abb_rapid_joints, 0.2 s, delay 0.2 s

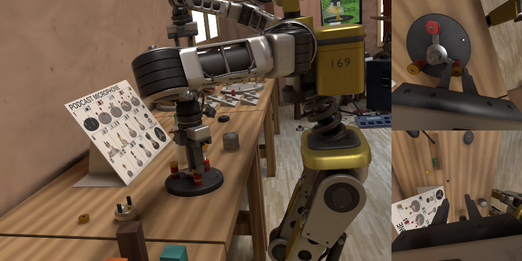R joints 120 56 -98 92 -76 108 -64, 441 -321 1147, 1 -5 -100, -99 -17 0, 37. L joints 93 48 -112 131 -101 74 134, 308 159 889, 0 0 -100, -75 66 0, 24. Torso joints 422. Base. Camera 29 1023 1256, 28 -92 -28, -96 -26 -13
T_ROB_R: MoveAbsJ [120.3,56.3,-97.7,91.7,-75.5,108.3,-63.8], vmax, fine, tool0;
T_ROB_R: g_MoveTo 37.1;
T_ROB_L: MoveAbsJ [93.4,48.0,-111.9,131.4,-101.4,74.3,133.5], vmax, fine, tool0;
T_ROB_L: g_MoveTo 24.2;
Set_torso [422.1];
Set_base [0.0,0.0,0.0];

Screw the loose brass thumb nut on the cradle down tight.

T_ROB_R: MoveAbsJ [120.6,56.1,-97.7,91.2,-75.4,108.6,-64.0], vmax, fine, tool0;
T_ROB_L: MoveAbsJ [96.7,47.1,-114.7,131.2,-99.4,72.2,84.7], vmax, fine, tool0;
T_ROB_L: g_MoveTo 14.2;
Set_torso [418.6];
